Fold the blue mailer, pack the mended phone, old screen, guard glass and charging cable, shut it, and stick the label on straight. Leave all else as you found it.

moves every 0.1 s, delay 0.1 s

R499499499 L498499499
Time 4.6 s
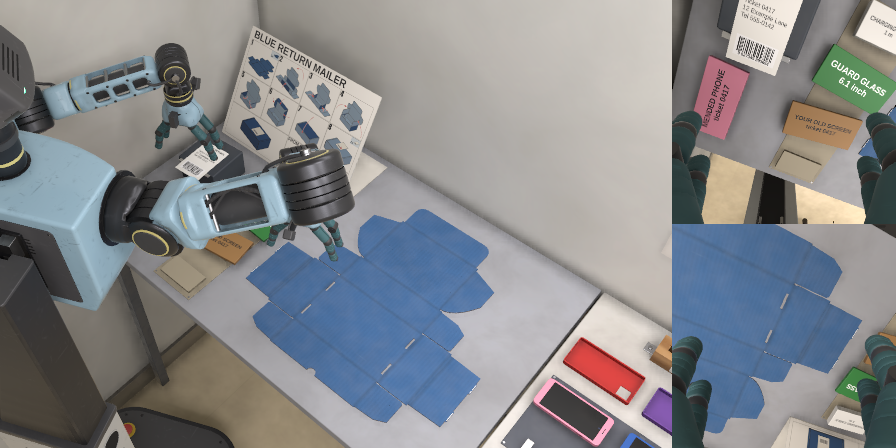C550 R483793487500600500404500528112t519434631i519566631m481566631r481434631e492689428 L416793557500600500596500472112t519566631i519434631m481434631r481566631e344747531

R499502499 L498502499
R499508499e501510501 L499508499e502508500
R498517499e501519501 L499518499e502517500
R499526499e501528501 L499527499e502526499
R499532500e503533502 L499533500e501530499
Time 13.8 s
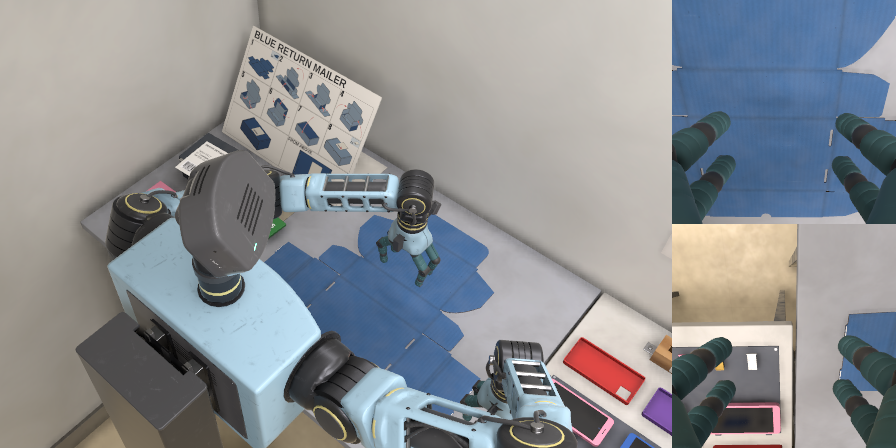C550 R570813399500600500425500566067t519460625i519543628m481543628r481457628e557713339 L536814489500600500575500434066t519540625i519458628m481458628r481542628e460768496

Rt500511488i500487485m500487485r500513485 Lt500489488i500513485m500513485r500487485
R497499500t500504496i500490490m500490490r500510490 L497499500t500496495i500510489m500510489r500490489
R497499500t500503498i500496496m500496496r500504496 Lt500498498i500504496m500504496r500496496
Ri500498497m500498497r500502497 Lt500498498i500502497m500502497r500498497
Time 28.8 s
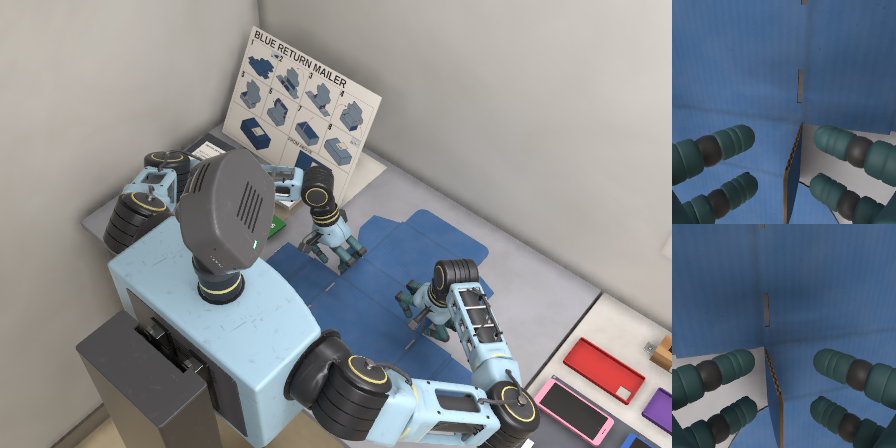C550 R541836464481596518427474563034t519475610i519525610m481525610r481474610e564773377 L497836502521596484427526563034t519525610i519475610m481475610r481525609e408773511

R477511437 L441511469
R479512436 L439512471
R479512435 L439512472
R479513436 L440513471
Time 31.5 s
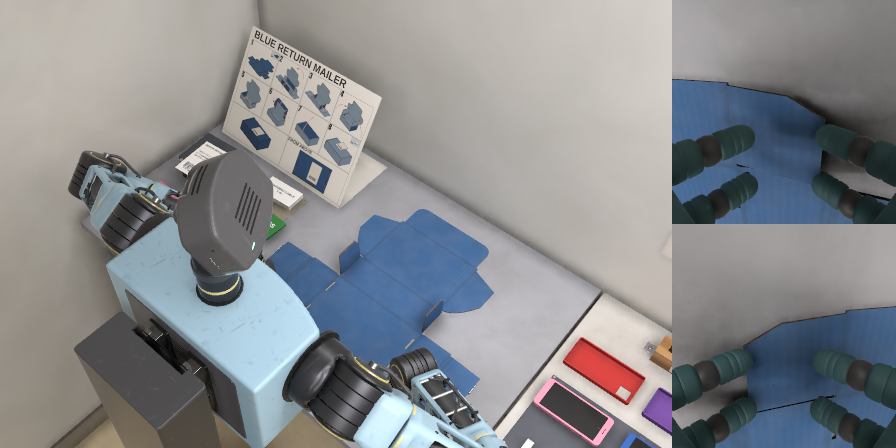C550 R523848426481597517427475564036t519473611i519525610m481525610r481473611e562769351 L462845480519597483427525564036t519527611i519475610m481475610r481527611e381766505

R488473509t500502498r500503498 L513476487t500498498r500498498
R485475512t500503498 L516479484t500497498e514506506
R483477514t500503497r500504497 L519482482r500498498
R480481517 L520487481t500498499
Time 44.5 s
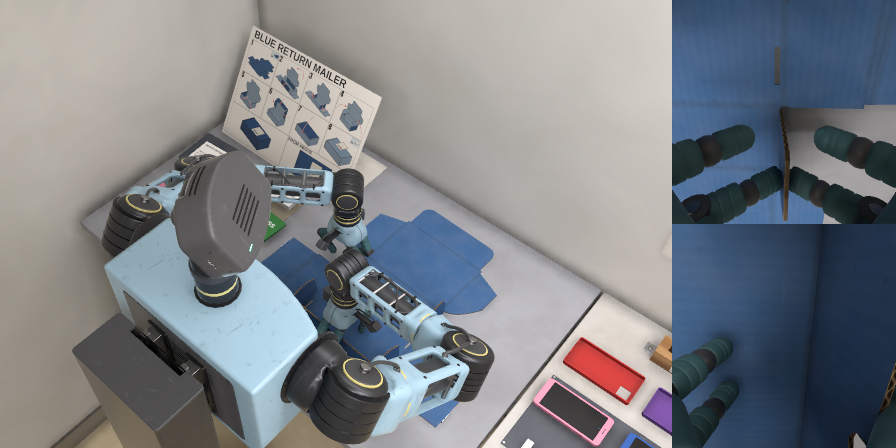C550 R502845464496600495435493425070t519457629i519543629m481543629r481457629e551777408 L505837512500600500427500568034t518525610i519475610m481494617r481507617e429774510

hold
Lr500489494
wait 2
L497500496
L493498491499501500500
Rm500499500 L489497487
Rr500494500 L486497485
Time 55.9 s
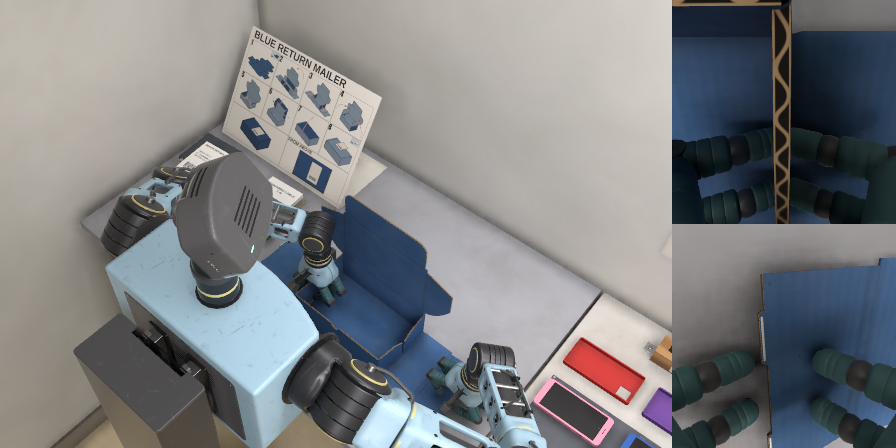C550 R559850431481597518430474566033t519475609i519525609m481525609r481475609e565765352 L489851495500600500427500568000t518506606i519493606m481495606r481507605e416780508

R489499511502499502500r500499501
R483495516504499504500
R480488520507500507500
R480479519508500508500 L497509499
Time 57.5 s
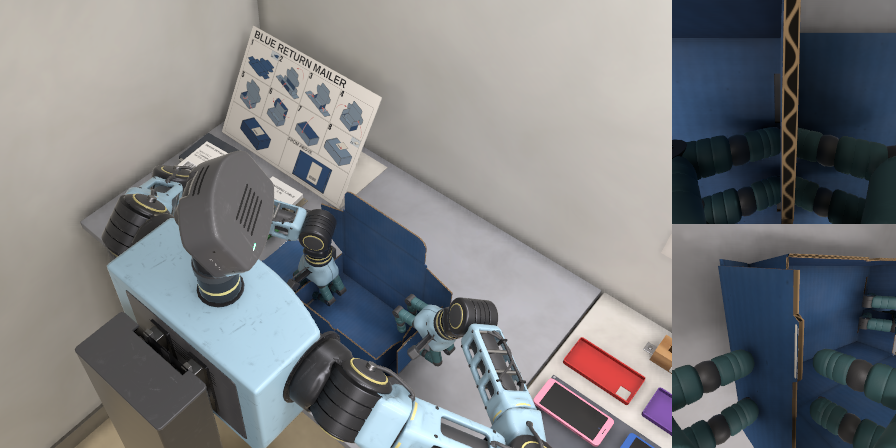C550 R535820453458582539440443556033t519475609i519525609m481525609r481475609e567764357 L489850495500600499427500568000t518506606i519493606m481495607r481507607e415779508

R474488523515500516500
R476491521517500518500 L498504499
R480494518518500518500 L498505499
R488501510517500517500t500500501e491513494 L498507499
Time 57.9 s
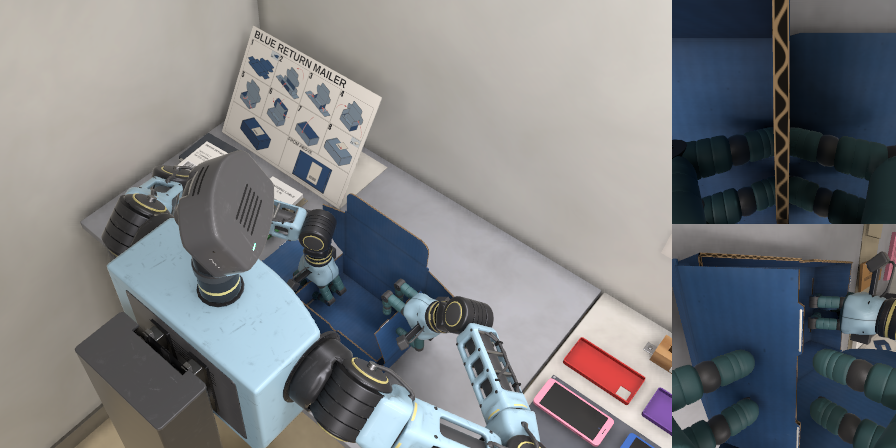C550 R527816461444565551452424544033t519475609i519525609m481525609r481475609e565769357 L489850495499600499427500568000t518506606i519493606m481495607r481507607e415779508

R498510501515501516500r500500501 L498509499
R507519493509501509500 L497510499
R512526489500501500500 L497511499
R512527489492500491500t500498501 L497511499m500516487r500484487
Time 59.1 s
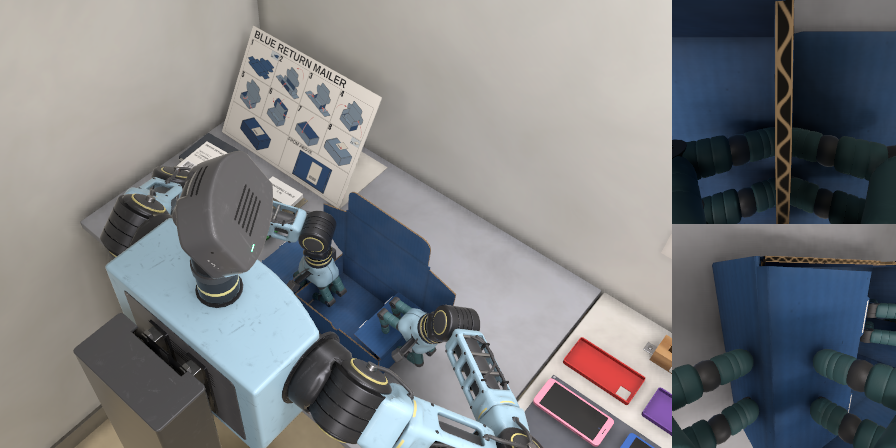C550 R529834458461585536438447558034t519475610i519525609m481525609r481475610e565772365 L489850495500600500427500568000t518506606i519493606m481495606r481507606e416779508

R500514501482500479500
R500515501482500479500
R501518501482500480500m500501501e497505541
R501521500482501480500
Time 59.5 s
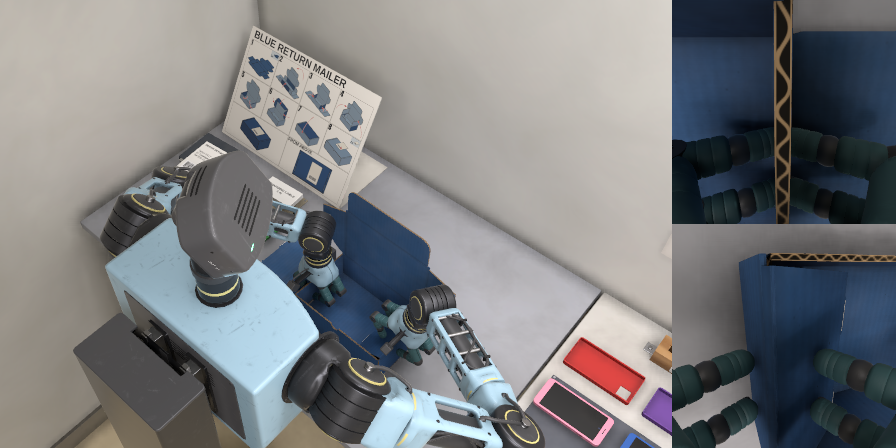C550 R530839458480596518429473565034t519475609i519525610m481525609r481475610e564774376 L489850495500600500427500568000t518506606i519493606m481495606r481507606e416779508

R502524500482500480500
R501520500485500483500
R501513500490500489500m500500501
hold
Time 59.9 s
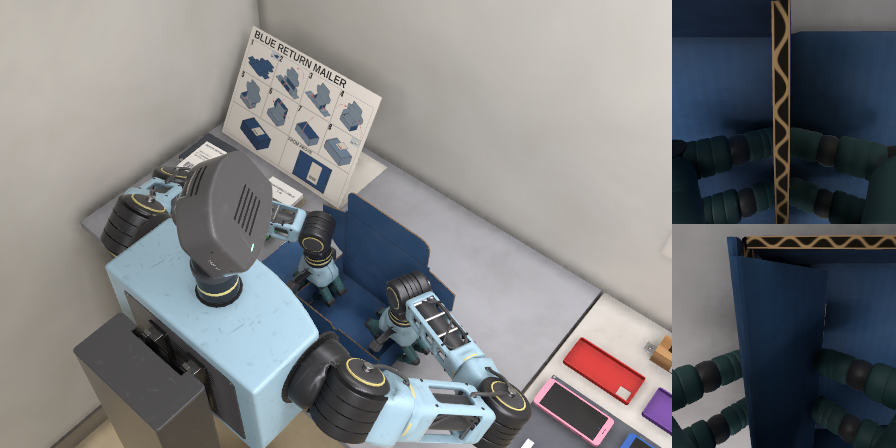C550 R531846457498600501427498568034t519475609i519525610m481525610r481475610e561776388 L489850495500600500427500568000t518506606i519493606m481495606r481507606e416779508

hold
hold
hold
R501506498498500498500t500512499r500511499 L497511499
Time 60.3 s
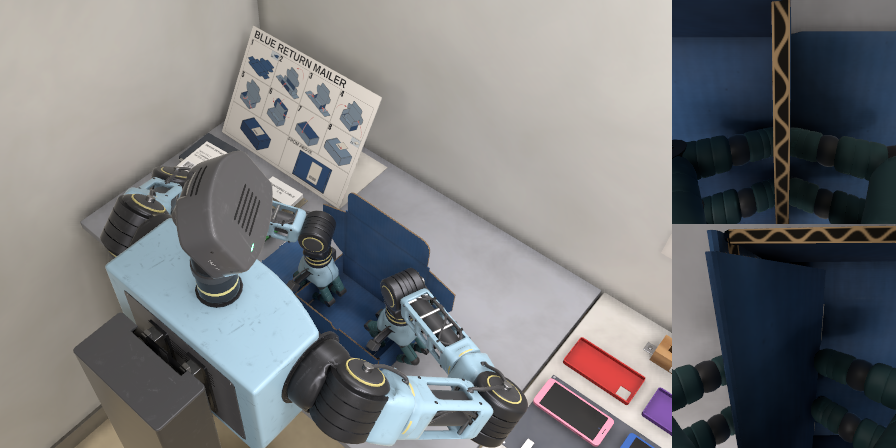C550 R531846457500600500427500568034t519475609i519525610m481526610r481475610e561776389 L489850495500600500427500568000t518506606i519493606m481495606r481507606e416779508

R503510496497500496500t500512500 L497512499
R505515494495500494500t500506500r500509500
R505516493495501494500t500501497i500491495m500490495r500503496 L497513499
R504515495495501495500t500504493i500482489m500482489r500507492
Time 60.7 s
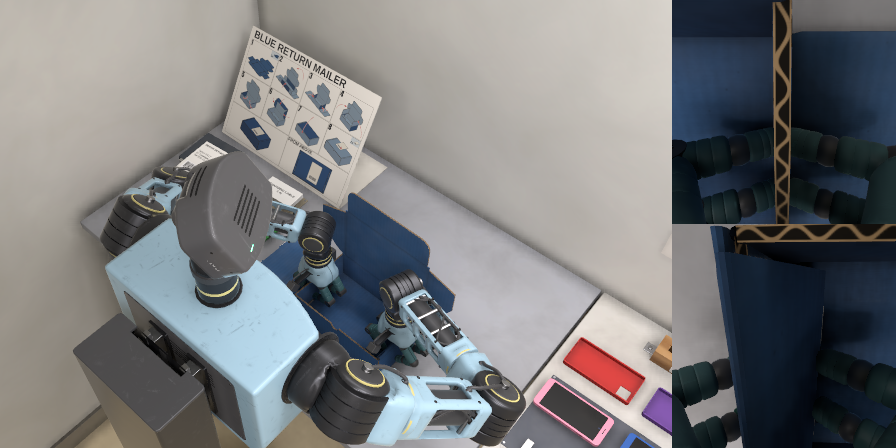C550 R532849456505600496427506568024t519484609i519524609m481525609r481484609e560777390 L489850495500600500427500568000t518506606i519493606m481495606r481507606e416779508

R504511496t500508491i500479486m500479486r500512487
R503507496498500498500t500507494i500485491m500484490r500511491
Rt500510493i500487492m500487491r500513492
R503505497t500509494i500489494m500489493r500512493
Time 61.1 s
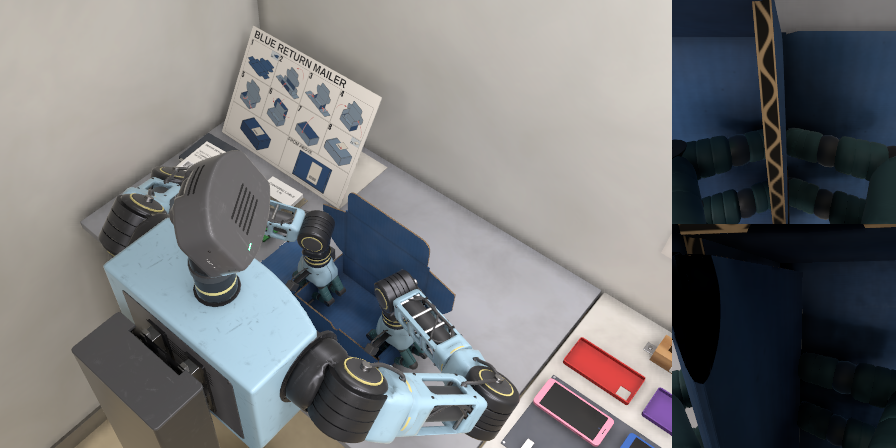C550 R532851455509599493428511568010t519487606i519514605m481514605r481487604e559778392 L489851495500600500427500568000t518506606i519493606m481495605r481507605e416779508

R502506497500500500500 Li500514489m500515489r500485490
R502508498500500500500m500490493r500511493
R502511498500500500500t500506495i500491494m500491494r500510494
R502512498500500500500t500505496i500493495m500493495r500508496
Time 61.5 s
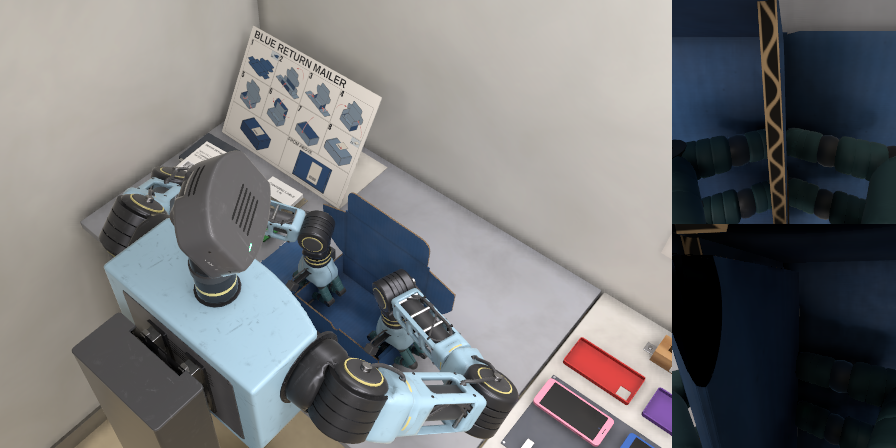C550 R533851455511599491428514568008t519488606i519512605m481513605r481489604e559778393 L489851495500600500427500568000t518506606i519493606m481495605r481507605e416779508

R501513498500500500500t500504497r500507496
R501513498m500494495r500506496
Rt500503498i500495496m500495496r500505497
Ri500496497r500505498
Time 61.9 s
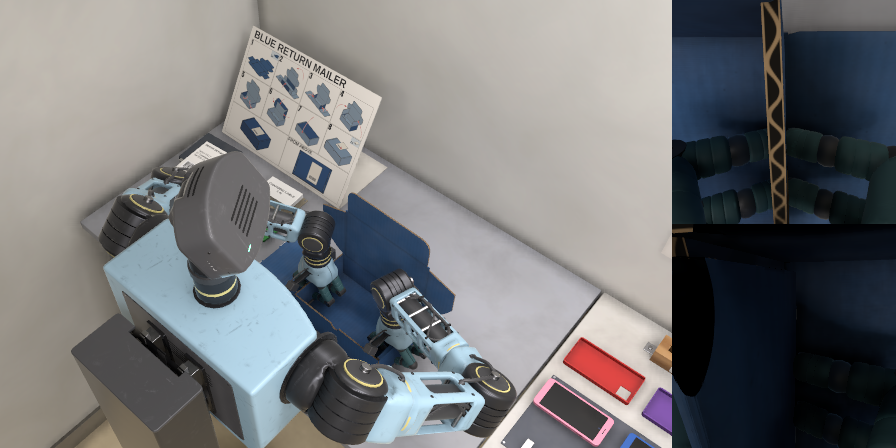C550 R533851455512599490428516568007t519488606i519511605m481512605r481489604e558778394 L489851495500600500427500568000t518506606i519493606m481495605r481507605e416779508

Rm500496497
Ri500497498r500504498
Rt500502498m500497497
R501501501500500500500
hold
Rt500503498
hold
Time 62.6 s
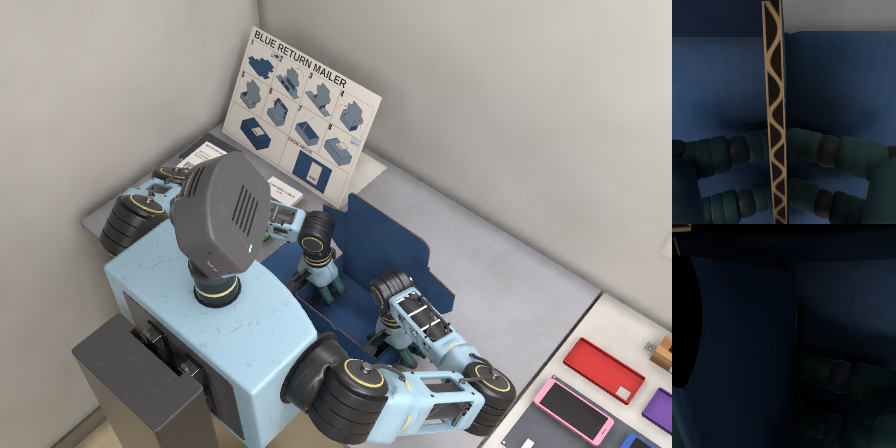C550 R533851455513599489428517568008t519488606i519512605m481513605r481488604e558778394 L489851495500600500427500568000t518506606i519493606m481495605r481507605e416780508

R500500501500500500500m500496497r500505498
hold
Ri500496497
hold
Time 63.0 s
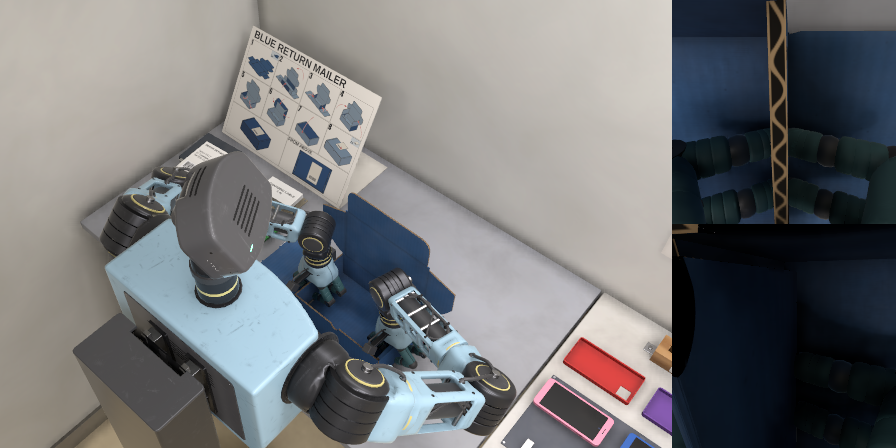C550 R533851455514598489429517568008t519488606i519512605m481513605r481488604e558778395 L489851495500600500427500568000t518506606i519493606m481495605r481507605e416780508

Lm500514489r500486490
R500500500500500500500 Lr500486489
Lt500492494i500513489m500513489r500487489
Lr500486490
hold
Rt500501500i500498499m500498499r500503499
Rt500500501i500501500m500501500r500501500 Lm500514491
Rt500499501i500502501r500499501 Lt500493495i500512490m500513491r500487491
Rt500499501i500502501m500502500r500498501 Lt500491495i500513490m500514491r500486491
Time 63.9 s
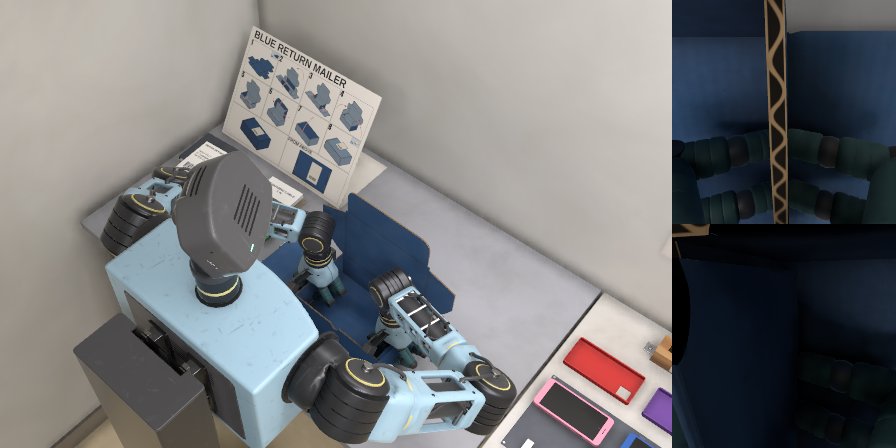C550 R533851455514598489429517568010t519487607i519514606m481515606r481488605e558778395 L489851495500600500427500568000t518506605i519493605m481495604r481507604e416780508

Rt500499500
Rt500502500i500497500m500497500r500503500
Rt500503499i500496499m500496499r500504499
Rt500504498i500495498m500495498r500505498
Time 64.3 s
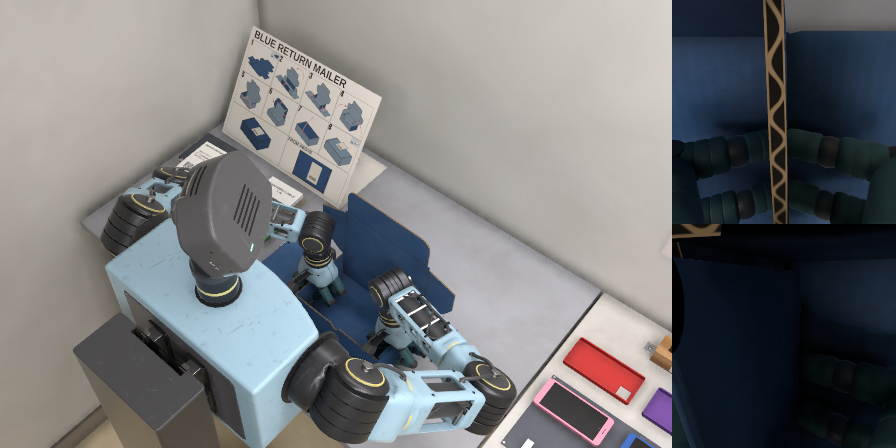C550 R533851455514598489429517568010t519487607i519513606m481514606r481488606e558778394 L489851495500600500427500568000t518506605i519493605m481495604r481507604e416780508

Rt500502499i500498499m500497499r500503498
Rt500501500i500500501m500500501r500501499
Rt500500501r500501500
R500506499501499502500t500503499i500496498m500496498r500505498
R501512498502499505500t500506495i500491493m500491493r500509493
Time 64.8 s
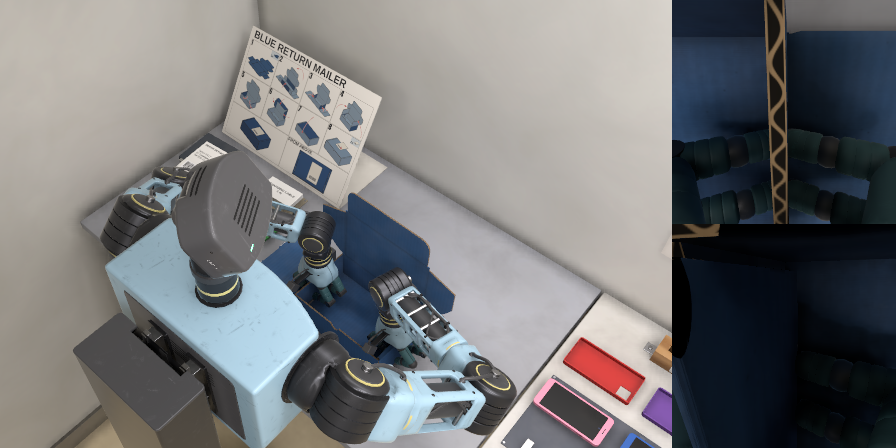C550 R533851455513599489429517568009t519488608i519513606m481514607r481488606e558778394 L489851495500600500427500568000t518506605i519493605m481495604r481507604e416780508

R502513497503499506500t500507495i500490493m500490493r500510493
R502512497502499506500i500493496m500493496r500509494
R502512496502499505500t500505497i500496497m500496497r500507496
Ri500497498m500497498r500507497
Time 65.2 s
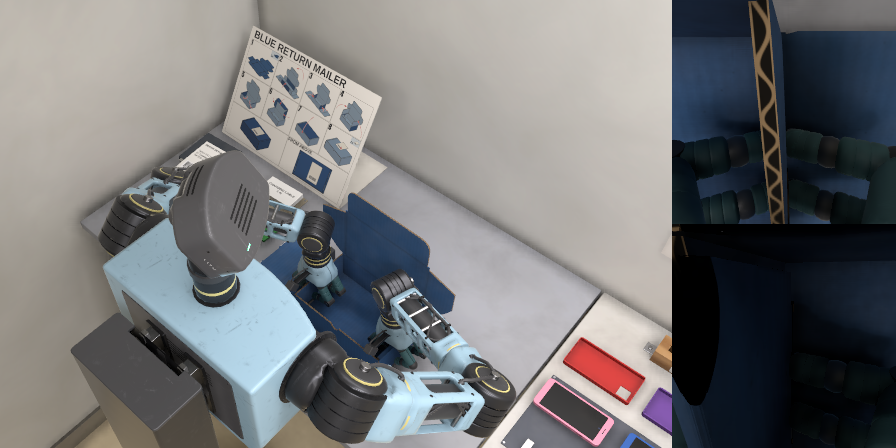C550 R533851455511599490427515567004t519489606i519509605m481510605r481489605e558778393 L489851495500600500427500568000t518506605i519493605m481495604r481507604e416779508

Rt500504497m500498498r500506497
Ri500498498
Rt500504498r500506498
hold
R502510497i500497498r500506497
R502507498
R501504498
R501500499
R500498499
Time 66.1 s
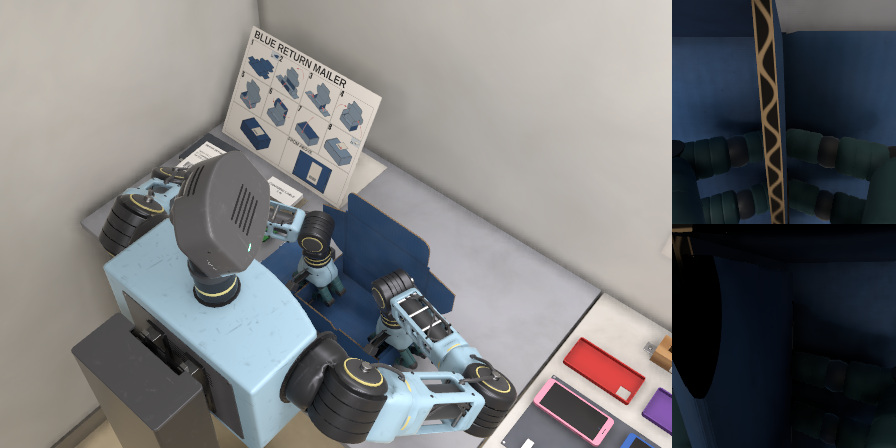C550 R533851455511599490427515567005t519488607i519510605m481510605r481488605e558778393 L489851495500600500427500568000t518506605i519493605m481495604r481507604e416780508

hold
R501500499
R501504499501500503500
R501508499500500502500
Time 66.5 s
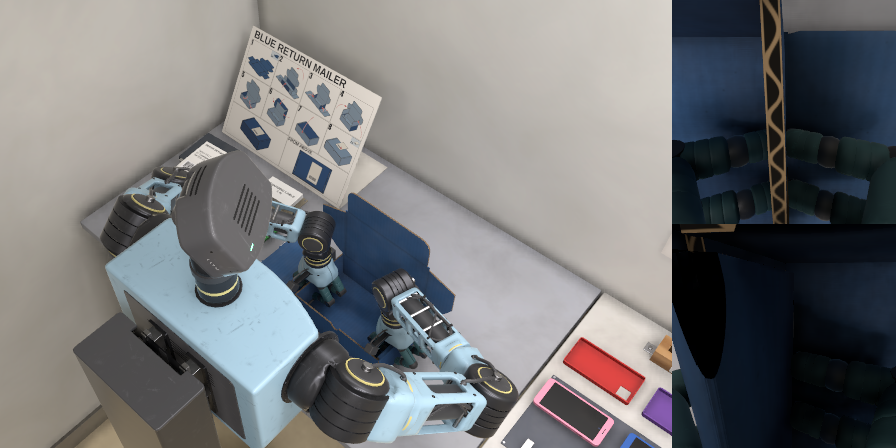C550 R533851455510599490427514567006t519488607i519510606m481510605r481488606e558778393 L489851495500600500427500568000t518506605i519493605m481495604r481507604e416780508

R502511498499500501500t500504497i500497498m500498499r500506497
R502513498499500501500
R502513498i500498498r500505498
hold
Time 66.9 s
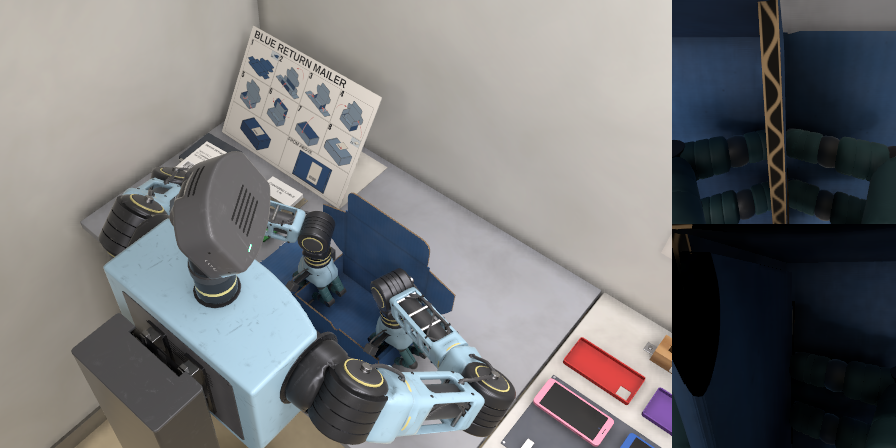C550 R533851455512599489427516567005t519489606i519510605m481510605r481489605e558778394 L489851495500600500427500568000t518506605i519493605m481495604r481507604e416779508

R501513498500500502500
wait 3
R501513498i500497499m500498499r500506498
R501514498
R502515498
R502516498
hold
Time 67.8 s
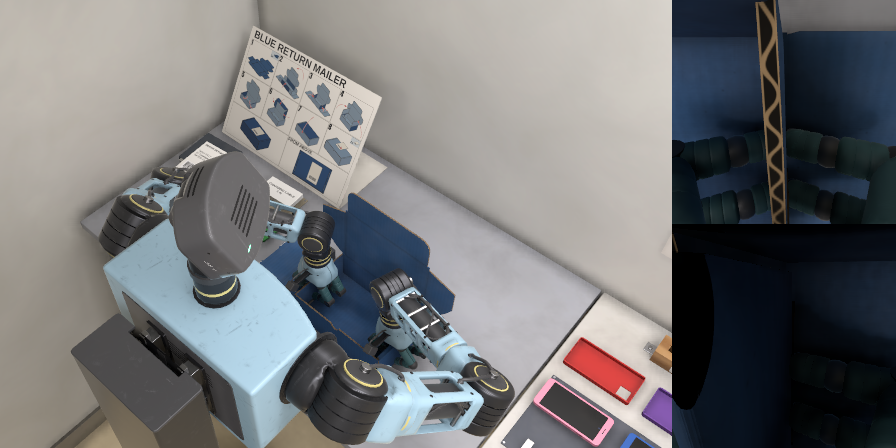C550 R533852455513599488428517567004t519489606i519509604m481509604r481489605e558778394 L489851495500600500427500568000t518506605i519493605m481495604r481507604e416780508

Ri500498499
Rt500504498m500498499r500506497
Ri500497498r500507497
Rt500505498m500497499
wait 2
R502515498502500503500
R502517497503500504500
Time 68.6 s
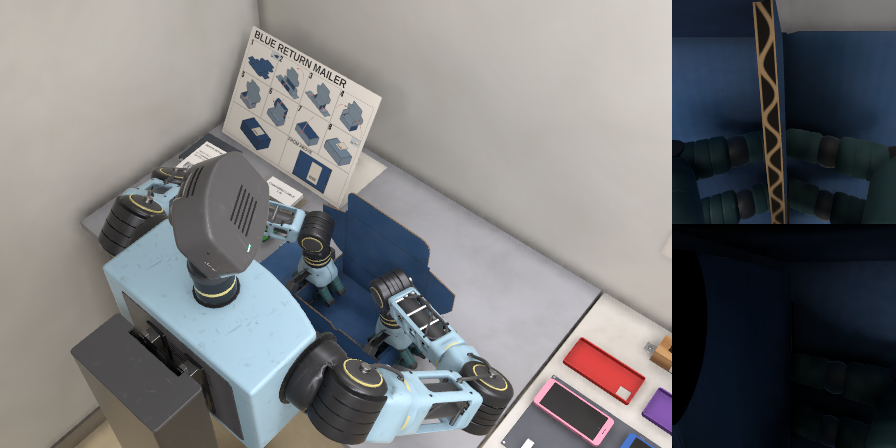C550 R533852455513598488428518567004t519489606i519509603m481509603r481489605e557778395 L489851495500600500427500568000t518506605i519493605m481495604r481507604e416780508

R502518497
R502519496503500505500
hold
hold
hold
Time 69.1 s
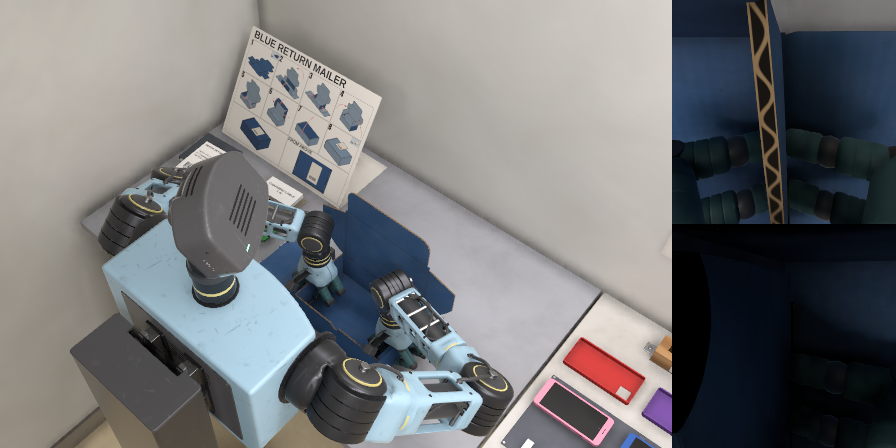C550 R533852455512599489427517567004t519489606i519509603m481509603r481488604e558778394 L489851495500600500427500568000t518506605i519493605m481495604r481507604e416780508

R503519496502501504500
R503518496501501503500
R503518496501501502500
R503518496501501502500
R503518496501500502500
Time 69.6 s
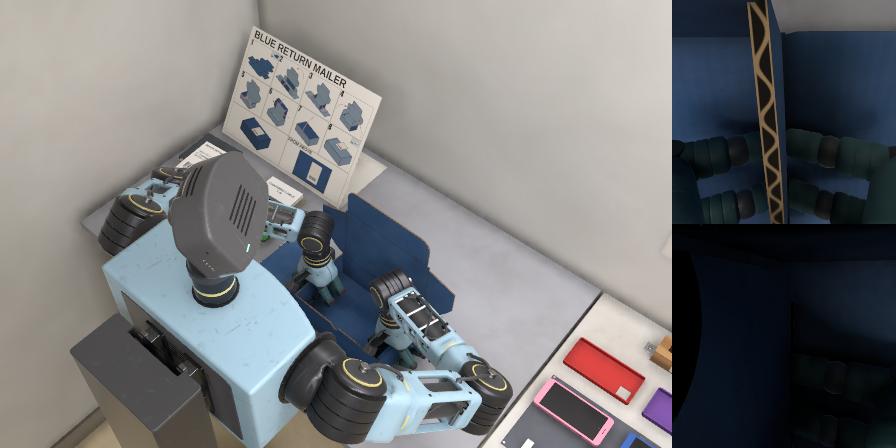C550 R533852455514598488428518567004t519489606i519509603m481509603r481489604e557779395 L489851495500600500427500568000t518506605i519493605m481495604r481507604e416780508

hold
Ri500497500r500508497
hold
R503517496501501503500i500497500
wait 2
Ri500498501m500499501r500507498
R503516496t500503499i500500502m500501502r500504499
Rt500502500i500502503m500502503r500503501
Rt500501501i500503504m500503504r500501502
R503515496i500504504m500504504
R503515495501500502500t500500501r500501501
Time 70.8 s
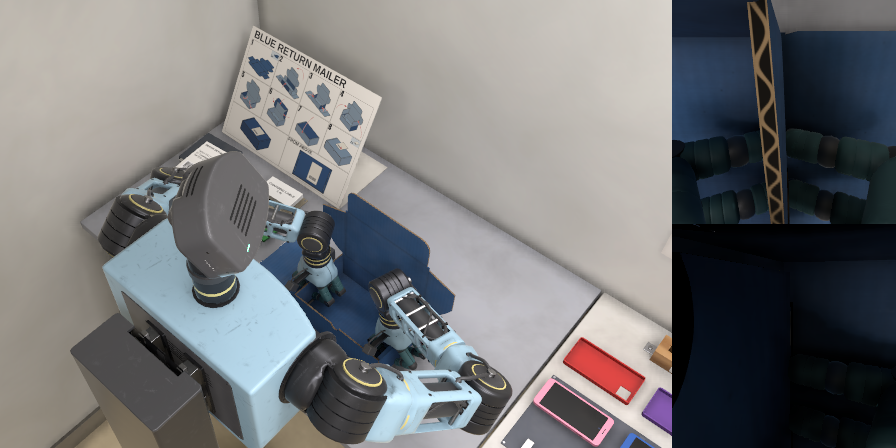C550 R533852455514598487428519567005t519488607i519509602m481509602r481488607e557779395 L489851495500600500427500568000t518506605i519493605m481495604r481507604e416780508

Ri500505505m500505505r500501501
hold
Rr500500501
Ri500505505m500506505
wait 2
R503510496502501504500
R503505496504500506500
R503500496506500508500i500505505
R503496496507500509500
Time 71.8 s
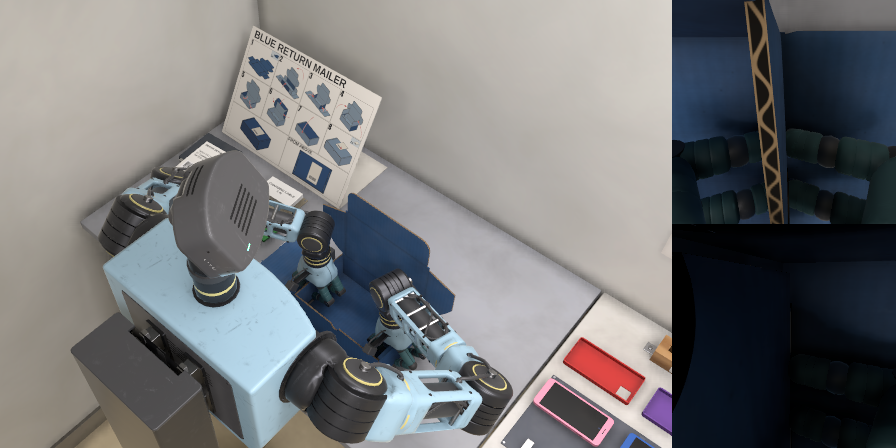C550 R533852455512599488428517567007t519487608i519510603m481511603r481487608e558779394 L489851495500600500427501568000t518506605i519493605m481495604r481507604e416780508

R504494496507501508500t500501500r500501499
R503492497507501508500
hold
hold
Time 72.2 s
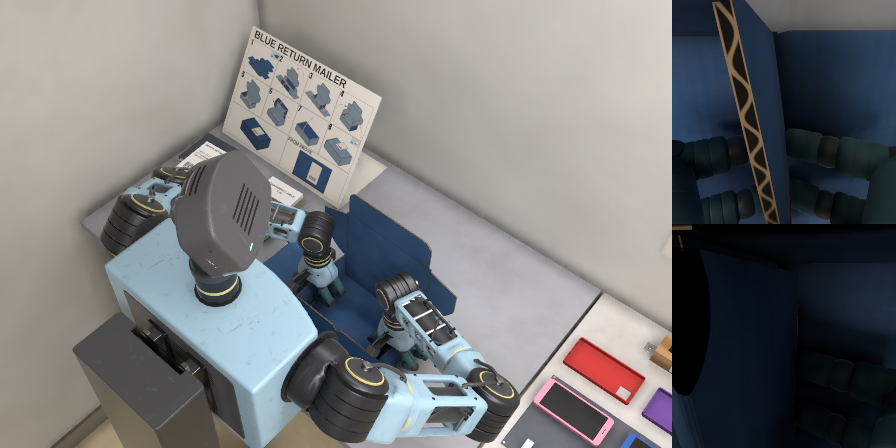C550 R533850454507600493427510568013t519485610i519514607m481515607r481484610e560778390 L489851495500600500427500569000t518506605i519493605m481495605r481507604e416780508

Rt500503498i500498499m500498499r500503498
Ri500497498r500502499
Rm500497499
Ri500497498
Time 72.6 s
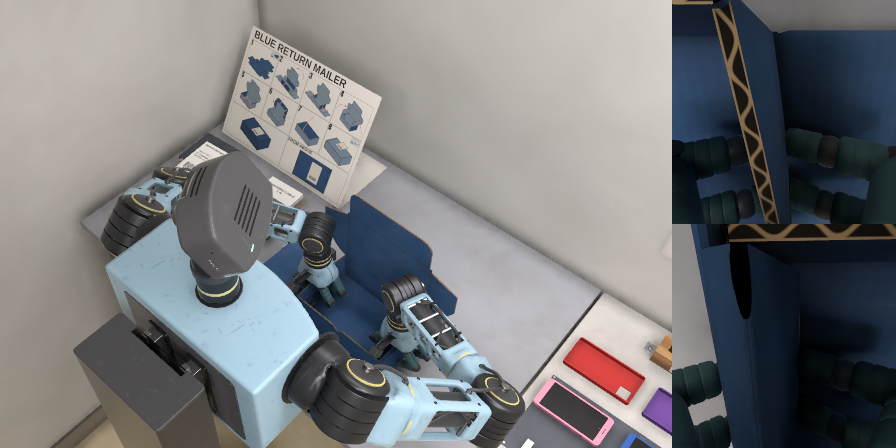C550 R533850454504600495427506568012t519486609i519514607m481515607r481486608e560777388 L489851495500600500427500569000t518505606i519493605m481495604r481507604e416780508

Rm500498499r500502500
R500500500501500501500t500503499
R501500500t500504498i500496497m500496497r500504498
R502501500501500500500i500495496m500495496
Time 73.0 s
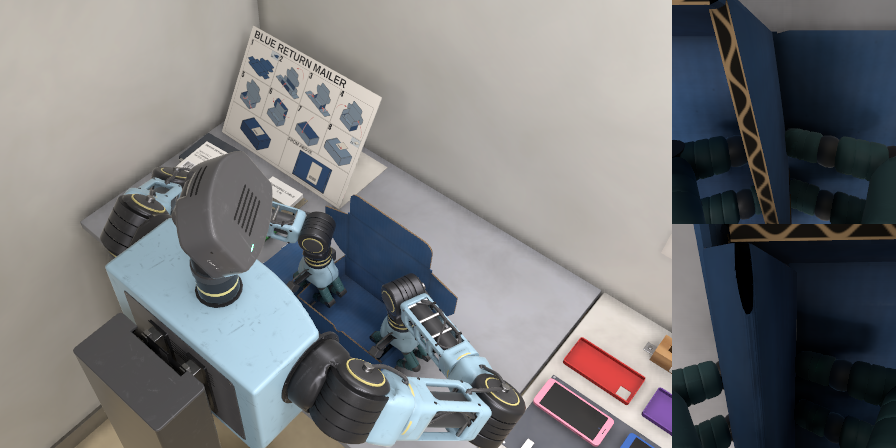C550 R533850454504600496427506568010t519487609i519513607m481514607r481486609e560777388 L489851495500600500427500569000t518505606i519493605m481495604r481507604e416780508

Rt500505497i500494496m500495496r500505497
R502501501500500499500r500505498
R502501501i500496498m500497498
Rt500504498m500497499r500504499
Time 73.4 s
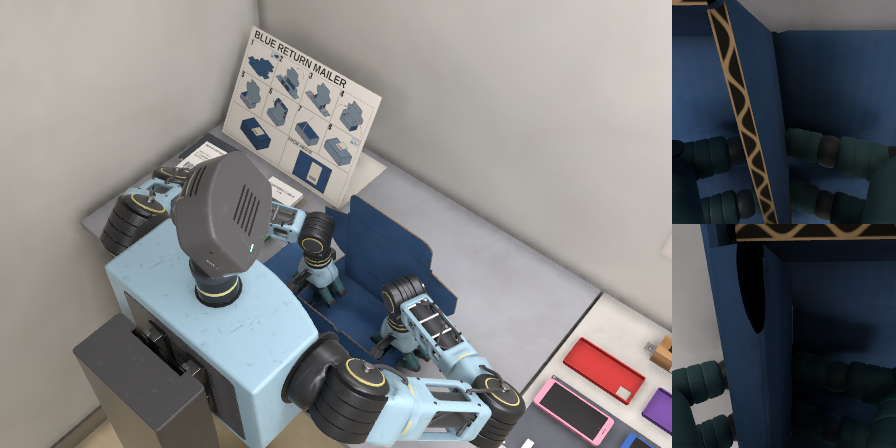C550 R534850454505600495427507568006t519488609i519510605m481511605r481488609e560777389 L489851495501600500427500569000t518505606i519493605m481495605r481507604e416780508

R502503501i500498499m500498499r500503499
R502506501t500503499r500502499
R502510501t500502499i500499499m500499500r500501499
R502513501500500501500t500501499i500500501m500501500
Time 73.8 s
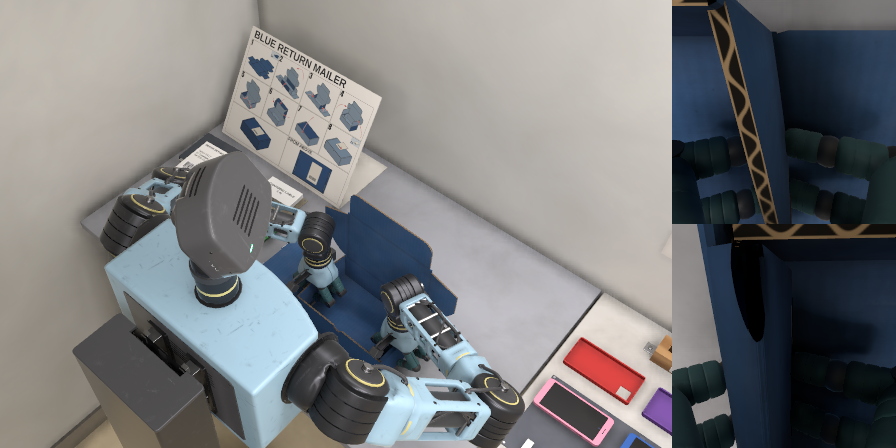C550 R534850454506600495427507568005t519489609i519510605m481510605r481488609e560777389 L489851495501600500427500569000t518505606i519493605m481495605r481507604e416780508

R502515501t500502499i500502503m500503503
R502515500r500502499
R502515500500500501500t500503499i500501501m500501502r500503498
Rt500504498i500499499m500499500r500504497
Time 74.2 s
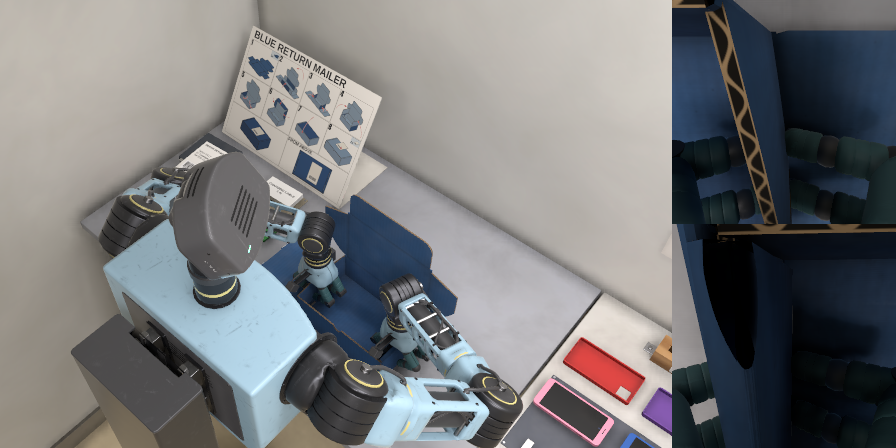C550 R534850454506600495427508568008t519488609i519512607m481513607r481487609e560778389 L489851495501600500427500569000t518505606i519493605m481495605r481507604e416780508

Rm500498499
Ri500498499
hold
hold
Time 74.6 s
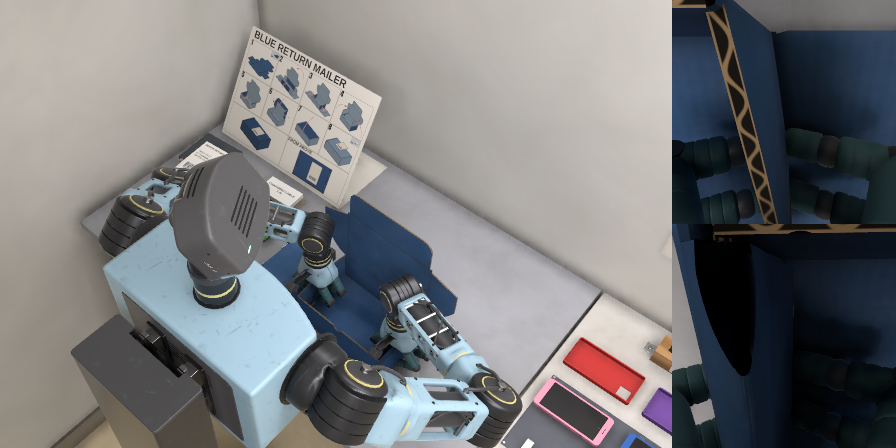C550 R534850454507600495427509568007t519488609i519511607m481512607r481488608e560778389 L489851495501600500427500569000t518505606i519493605m481495605r481507604e416780508

Rt500506496i500496497m500496497r500507495
Rt500508494i500492494m500492494r500511492
hold
Rt500508495r500511493
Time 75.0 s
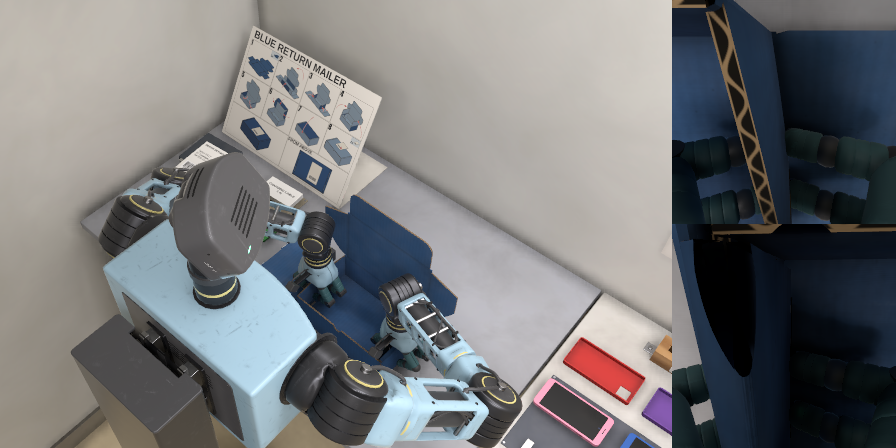C550 R534850454507600494427509568004t519489608i519509605m481509605r481488608e560778390 L489851495501600500427500569000t518505606i519493605m481495605r481507604e416780508

Ri500494496
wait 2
R502514500500500502500t500507496i500496497m500496498r500509494
R502514500499500501500t500506497i500497498m500498499r500507495
R502514500499500500500t500505497i500498499m500499499r500506496
R502514500498500499500t500505498i500499500m500499500r500506497
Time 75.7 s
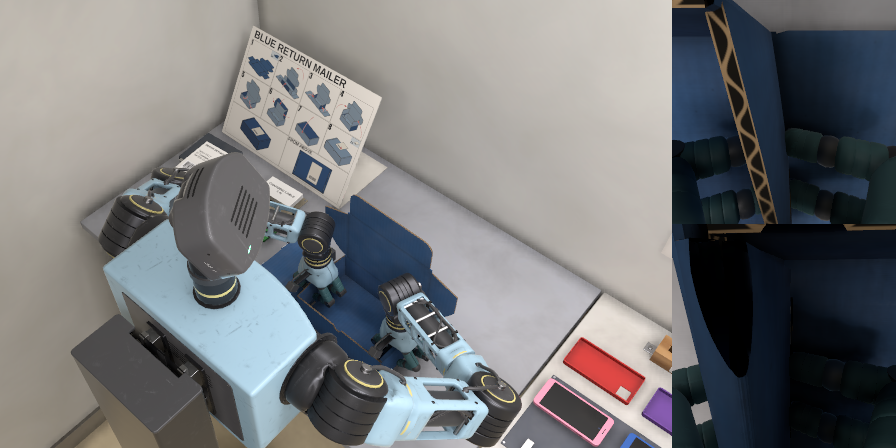C550 R534851454508599493427511568004t519489608i519509606m481509605r481489608e559778390 L489851495501600500427500569000t518505606i519493605m481495605r481507604e416780508

Rt500504498m500499500r500505497
R501514500499500500500m500500501
R501513500499500500500t500504499i500500501r500504498
Rm500501501
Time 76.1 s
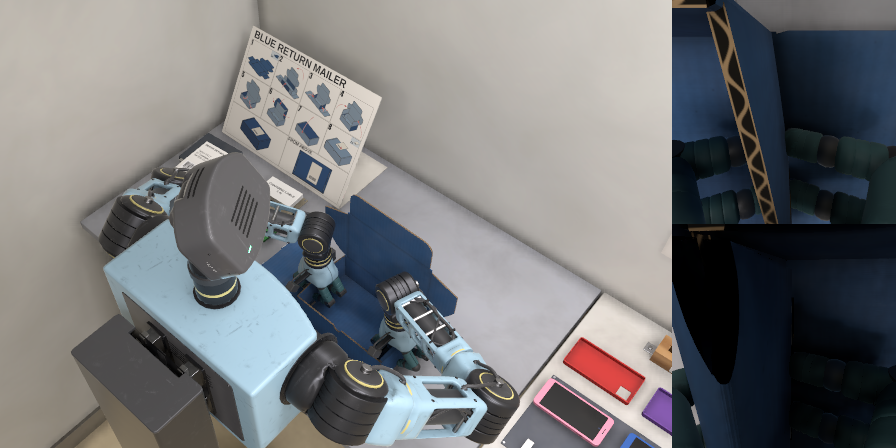C550 R534851454510599492427513567004t519489607i519509605m481509605r481489607e559778392 L489851495501600500427500569000t518505606i519493605m481495605r481507604e416780508

Rt500503499
hold
Rt500503499
hold
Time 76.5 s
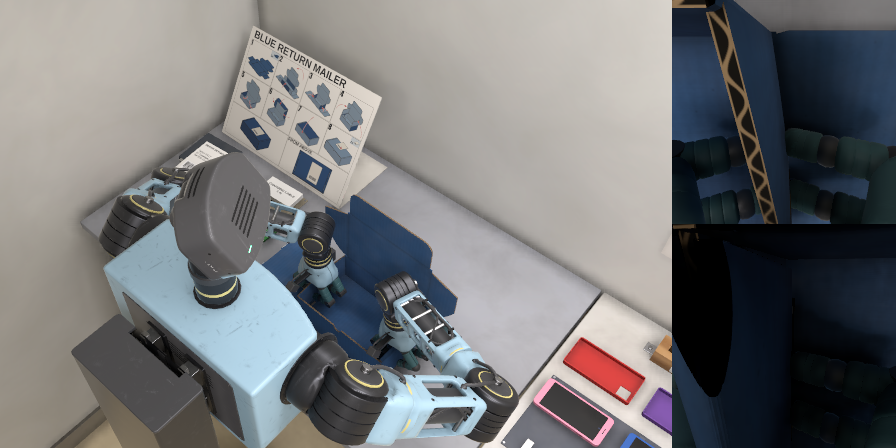C550 R534851454511599491427515567005t519489608i519510606m481510606r481489607e559778392 L489851495501600500427500569000t518505606i519493605m481495605r481507604e416780508

R501509500501500502500
R501505500502500503500r500503499
R501500500503500504500
R501496500503500505500
R501494501504500505500
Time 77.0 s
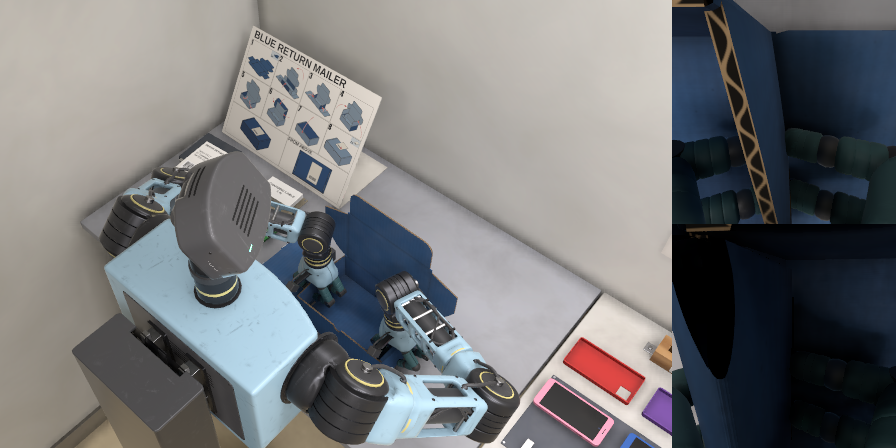C550 R534850454509599492427513567006t519489609i519510607m481511607r481488608e559778391 L489851495501600500427500569000t518505606i519493605m481495604r481507604e416780508

R501494501506500506500
R501494501507500507500
R500496501507500508500
R500497501506500507500i500498498
